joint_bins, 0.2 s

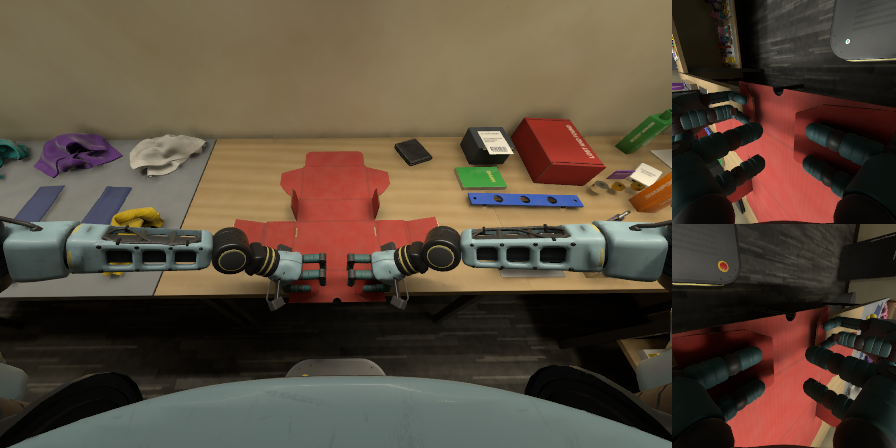R joints 77 57 -116 122 92 -23 -40, 333 -46 29, -1 71 -71, 0 71 71, 37, tips 19 -27 111, 19 27 111, -19 27 111, -19 -27 111. L joints 79 54 -118 122 89 -21 -35, 334 34 30, 0 -71 -71, 0 71 -71, 36, tips 19 26 111, 19 -26 110, -19 -26 110, -19 26 111. Torso joints 697. Base. Head -1 56. Camera 124 -1 584, 55 -1 -83, -1 -100 0

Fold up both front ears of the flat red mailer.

140 142 130 140 127 111 133 85 128 128 128 128 128 128 128 128 128 128 128 128 140 142 129 139 130 111 130 83 128 128 128 128 128 128 128 128 128 128 128 128 128 128 128 128 128 128
